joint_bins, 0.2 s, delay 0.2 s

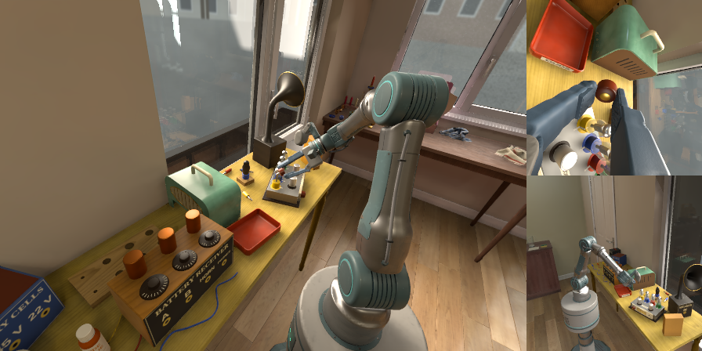R joints 75 17 114 57 70 4, 338 -383 1159, 74 28 -61, 66 -45 60, 27. Torso joints 224. Base. Camera 227 395 1645, 19 -81 -56, -95 -29 9

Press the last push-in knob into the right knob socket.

146 146 120 140 134 142 0 128 128 128 128
